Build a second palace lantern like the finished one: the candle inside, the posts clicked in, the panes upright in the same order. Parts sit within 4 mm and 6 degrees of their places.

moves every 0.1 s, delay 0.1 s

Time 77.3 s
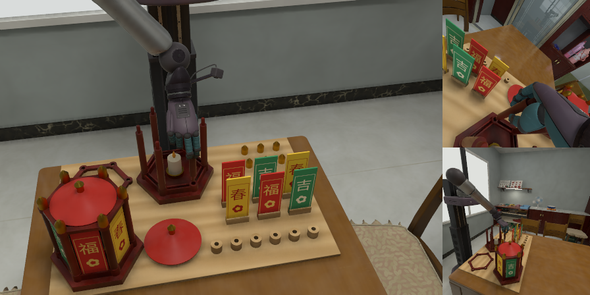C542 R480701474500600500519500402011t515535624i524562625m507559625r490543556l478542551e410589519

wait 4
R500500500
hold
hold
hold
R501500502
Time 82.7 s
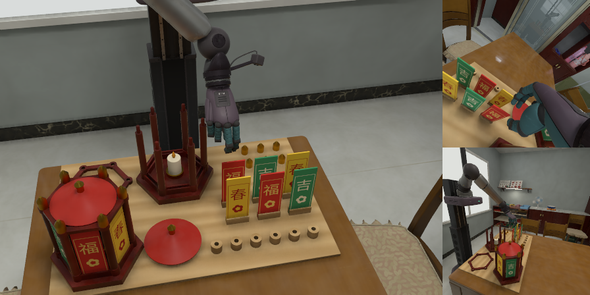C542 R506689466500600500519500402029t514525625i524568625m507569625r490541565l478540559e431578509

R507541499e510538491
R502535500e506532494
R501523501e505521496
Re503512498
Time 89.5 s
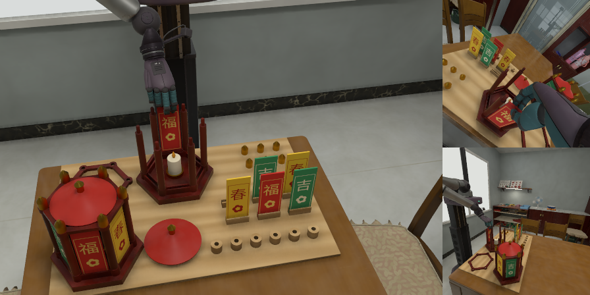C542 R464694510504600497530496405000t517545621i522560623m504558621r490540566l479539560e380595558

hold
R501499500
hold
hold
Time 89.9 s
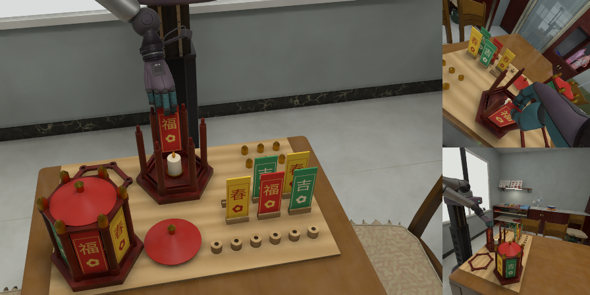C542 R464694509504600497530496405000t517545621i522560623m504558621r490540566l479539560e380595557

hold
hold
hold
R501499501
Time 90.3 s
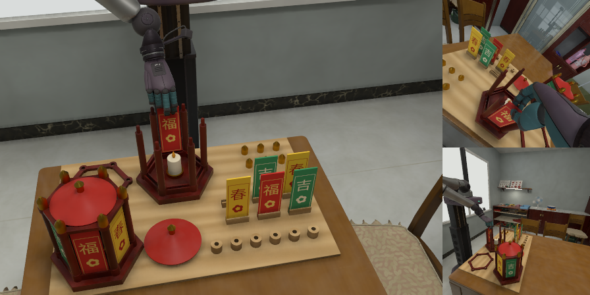C542 R464694509504600497530496405000t517545621i522560623m504558621r490540566l479539560e380595557

hold
hold
R501503501
R500508501
R500513501e498516503
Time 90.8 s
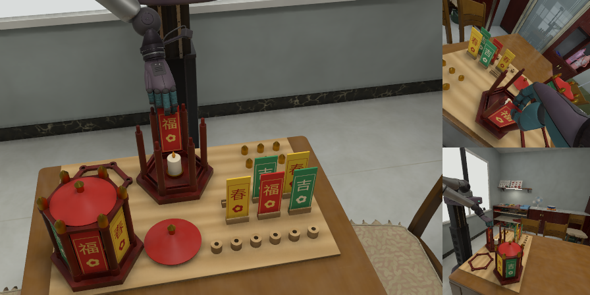C542 R464694509504600497530496405000t517545621i522560623m504558621r490540566l479539560e380595557

R500515501
R500511501
hold
R500502501
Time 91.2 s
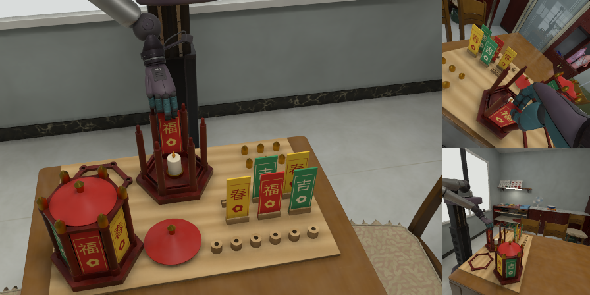C542 R464698509504600497530496405000t517545621i522560623m504558621r490540566l479539560e380600557

hold
hold
hold
Rt500507497i500496498m500497498
Rt500502499i500499499m500499499
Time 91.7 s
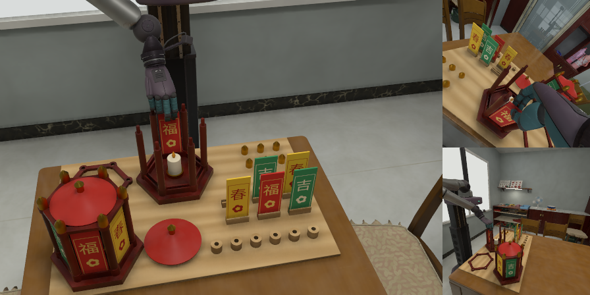C542 R464699509504600497530496405000t517545621i522560623m504558621r490540566l479539560e380600557

Rt500499500i500501500m500501500
Rt500497500i500503500m500503500
Rt500497500
Ri500502500m500502500
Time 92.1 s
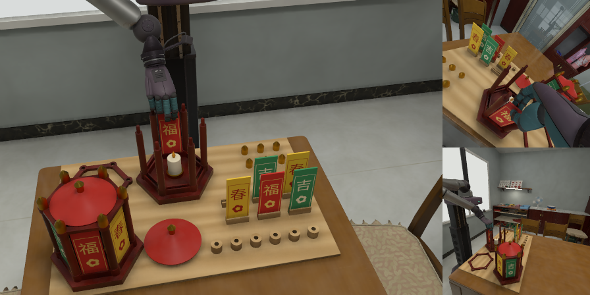C542 R464698509504600497530496405004t517543621i522562623m503560621r490540566l479539560e380600557

Rt499491502i501501501m501502502
Rt499489503i501501502m502502503
R500497500t499489502i501502501m502503503
R500487501t499493501i501502501m502503502
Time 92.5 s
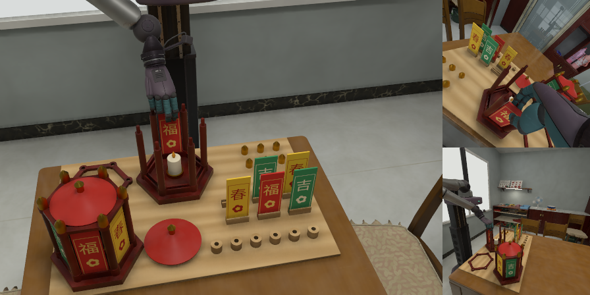C542 R464698509504600497530496405015t516534623i523564625m505563623r490540566l479539560e380600557

R501474500t499496501
R502456499e504455499
R505445496
R516450483500501500500t500499500
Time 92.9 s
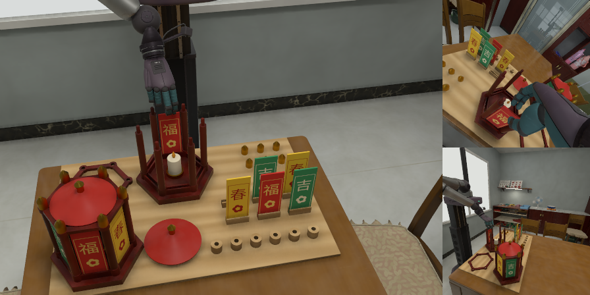C542 R464690509504600497530496405023t515528624i523566625m506566625r490540566l479539560e380593557

R528465468500502501500e526465457
R539483454501503501500e535487440
R544496447501503501500e541501434
R546503444501503501500e546507435
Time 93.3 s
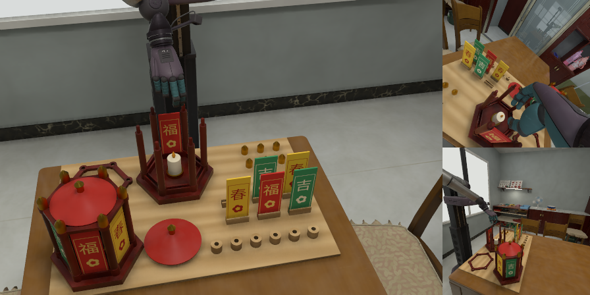C542 R472679499503600497528497404023t515527624i523566625m506566625r490540566l479539560e387580547

R547505444500503501500e548511440
R547506444500503501500e549512446
R547506445500503501500e549512452
R547506444501503501500e552511456
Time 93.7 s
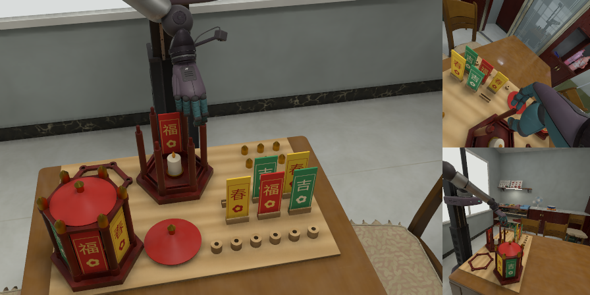C542 R487681481502600498525498403024t515527624i523566625m506566625r490540566l479539560e402582527

R547506444501503501500e554511460
R547506444500503501500e554513464
R545508446500503501500e552515469
R538517454500503501500e548522474
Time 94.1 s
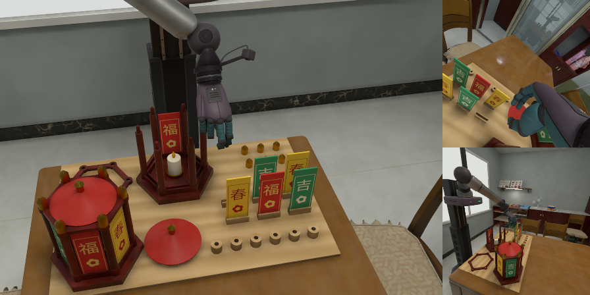C542 R502683463500600500522500402024t515527624i523566625m506566625r490540566l479539560e418586514

R530528464e539530480
R519537478
R509541489
R502541496
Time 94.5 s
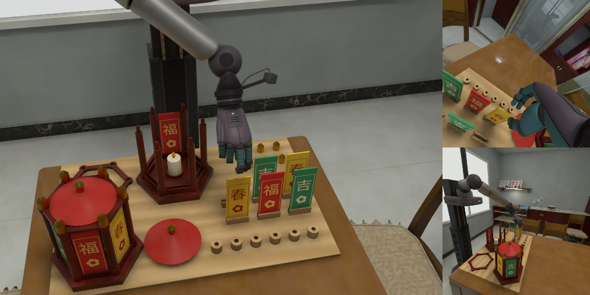C542 R511692451500600500519500402024t515527624i523566625m506566625r490540566l479539560e432593507

R500536500
R499525501
hold
hold
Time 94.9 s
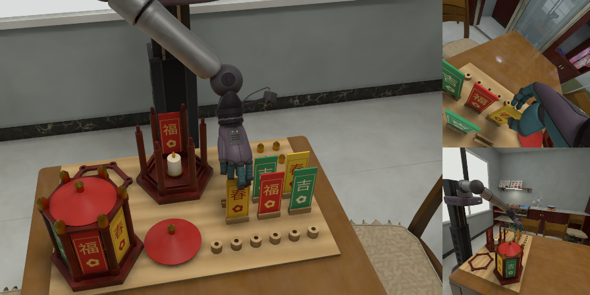C542 R512703451500600500519500402024t515527624i523566625m506566625r490540566l479539560e435601505

hold
hold
hold
R500499501
hold
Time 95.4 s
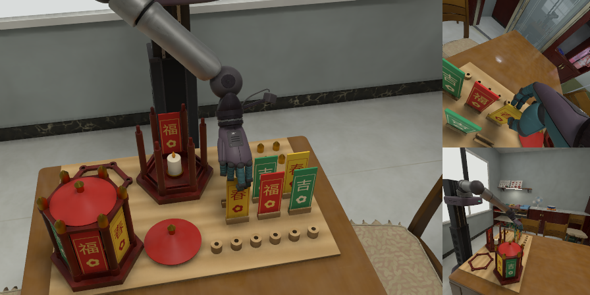C542 R512703451500600500519500402024t515527624i523566625m506566625r490540566l479539560e435602505

R499498501
hold
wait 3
Rt500505500i499498500m499496499
Rt501511498i499495499m499495498
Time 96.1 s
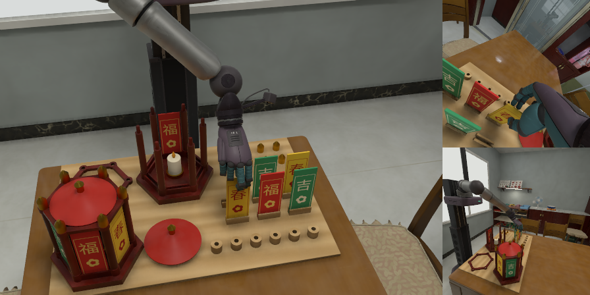C542 R512703451500600500519500402024t515527624i523566625m506566625r490540566l479539560e435602505

Rt501511498m499495498
Rt502511497i499495499m499495498
Rt502510497i499495498m499495497
Rt502509497i499495498m499495497
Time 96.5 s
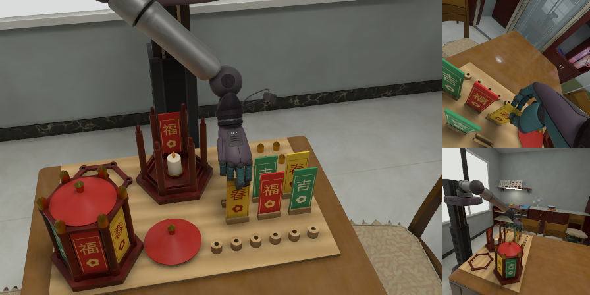C542 R512703451500600500519500402007t516538622i522561624m505560623r490540566l479539560e435602505

Rt501508497i500495498m500495497
Rt501508497i500495498
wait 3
Re511488496
R500500501e522471494
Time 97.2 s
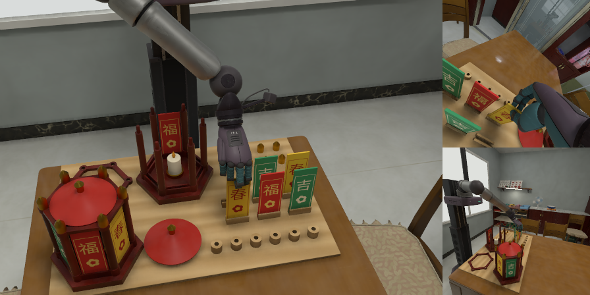C542 R512703451500600500519500402000t517543621i522558623m504558621r490540566l479539560e435602505

Re536459492
Re544455493
Re547456496
Re548460499
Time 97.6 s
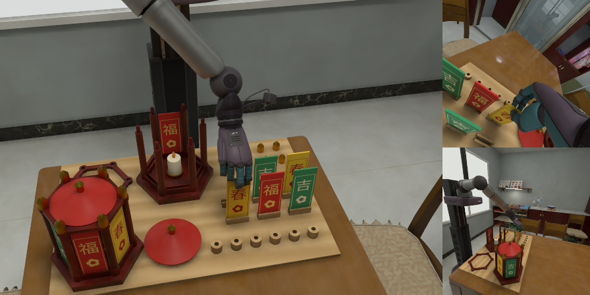C542 R512703451500600500520500402000t517543621i522558623m504557621r490540566l479539560e444592503

Re551466501
Re551469504
R499497501e550472506
R499486500e542470509
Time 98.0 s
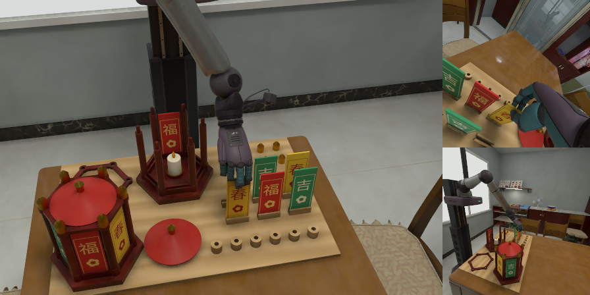C542 R512703451500600500520500402000t517543621i522558623m504557621r490540566l479539560e459580503

R499472500
R499453500
R498439501
R496430502
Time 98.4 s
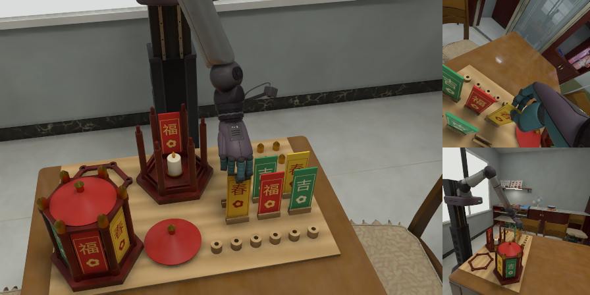C542 R512697450500600500519500402000t517543621i522558623m504557621r490540566l479539560e469569507

R491428503500498500500
R477435504500492500500
R459445506500486500500
R443457508500481499500
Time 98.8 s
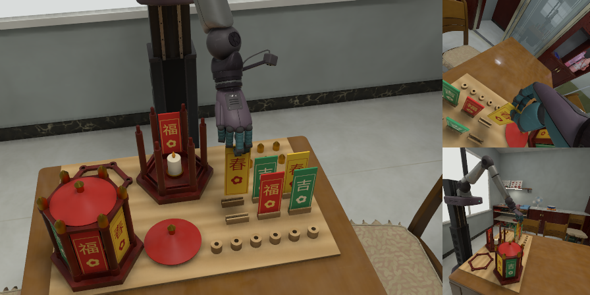C542 R510675451500600499522499402000t517543621i522558623m504557621r490540566l479539560e472550517

R433465510500478499500
R431470513500476499500
R431471515500475499500e426488528
R434472520500475499500e435489533
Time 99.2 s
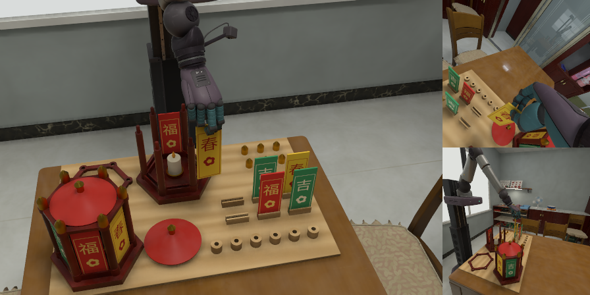C542 R491663453500600499543499410000t517543621i522558623m504557621r490540566l479539560e450541524

R437471525500474499500
R441472532500474499500
R445471539500474499500
R451472546500474499500
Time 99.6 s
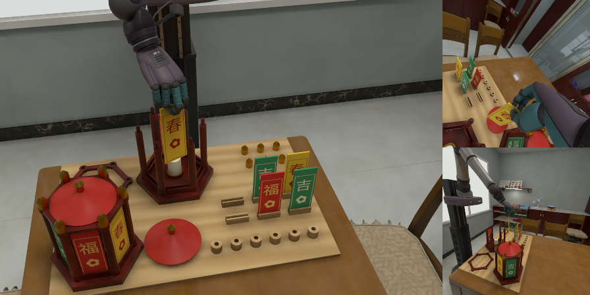C542 R471654460501600499566499425000t517543621i522558623m504557621r490540566l479539560e430537535

R457472553500474499500
R463472558500475499500
R467473562501475499500
R469475564501476499500
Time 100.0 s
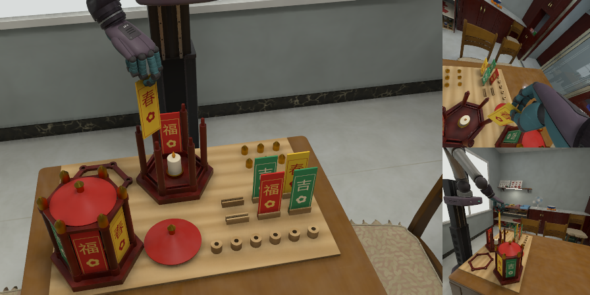C542 R456645475502600499584498446000t517543621i522558623m504557621r490540566l479539560e421532549

R471481562501476499500
R476502551501481499500
R483525537501486500500e484509502
R491546521501492500500e476522484
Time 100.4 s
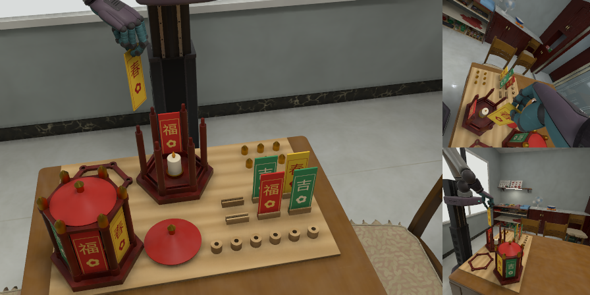C542 R446639494503600500595497469000t517543621i522558623m504557621r490540566l479539560e419527562

R496557509e472531475
R500561503e471537471
R500562502e471541471
R501561502e473544471
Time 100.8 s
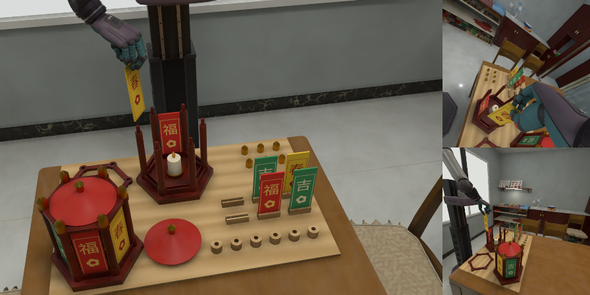C542 R444655499503600501597497476000t517543621i522558623m504557621r490540566l479539560e410536556

R501562502e474546473
R501562501e476549474
R500561501e478550476
R500554501e482546480
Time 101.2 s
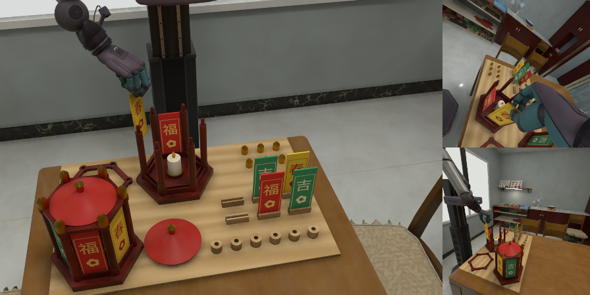C542 R444675499503600501597497476000t517543621i522558623m504557621r490540566l479539560e402550547

R500544502e486539485
R501528502e492525491
Re496513496
R501505502
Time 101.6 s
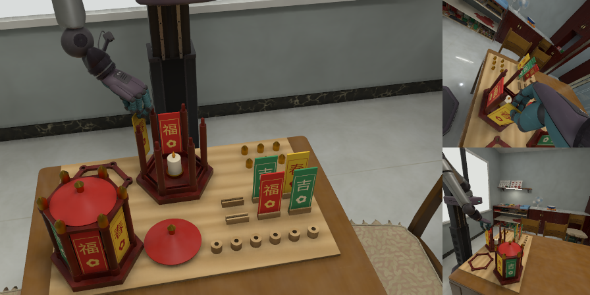C542 R444690499503600501597497476000t517543621i522558623m504557621r490540566l479539560e397563541

hold
hold
R501499501
hold
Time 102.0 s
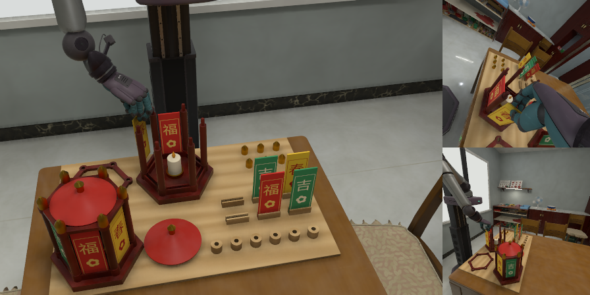C542 R444692499503600501597497476000t517543621i522558623m504557621r490540566l479539560e396565541

hold
hold
R501499501
hold
